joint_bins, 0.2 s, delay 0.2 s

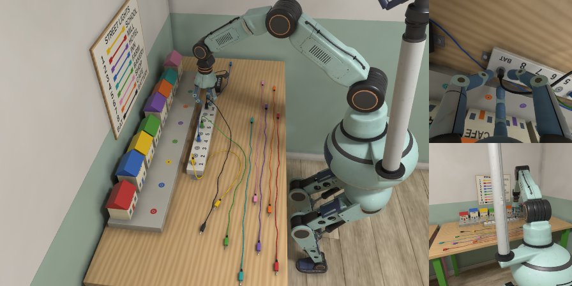R joints 17 41 76 4 53 -99, 554 -171 833, 1 0 -100, 17 99 1, 29, tips 0 -23 147, 20 11 147, -19 11 146. Torso joints 211. Base. Camera 329 1078 1790, 11 -71 -69, -99 -13 -2

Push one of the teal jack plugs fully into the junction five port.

124 110 142 119 130 137 51 128 128 128 128 128 128 128 128 128 128 128 128 128
